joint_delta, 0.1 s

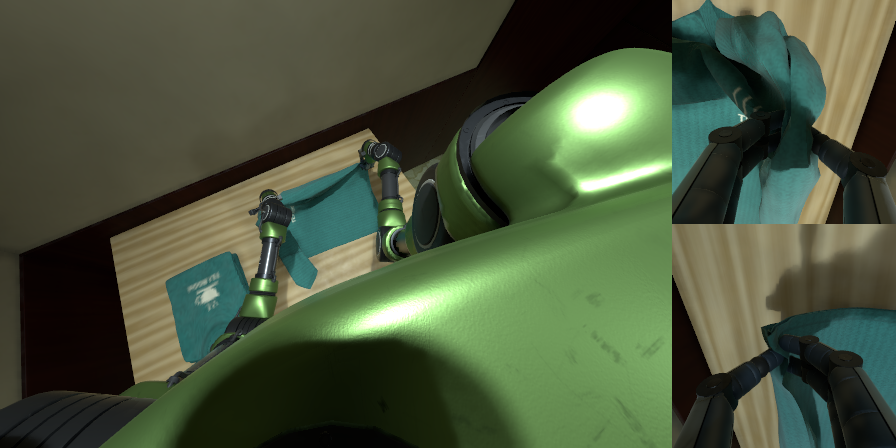R joints 35 6 83 38 -44 133, 552 -465 126, 27 -1 -96, -96 7 -27, 0, tips 0 -8 144, 12 4 145, -12 5 146. L joints -36 4 87 -41 -44 -131, 552 -25 145, 32 -1 -95, 94 -6 32, 5, tips 0 19 144, 12 -4 147, -12 -3 146. Torso joints 795. Base. Camera 81 -31 975, 31 -19 -93, -52 -85 0

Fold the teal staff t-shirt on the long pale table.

R523565383514504455500t500526484i500480488m500479488 L480563387498500536495t500472486i500522487m500521488 B500500500
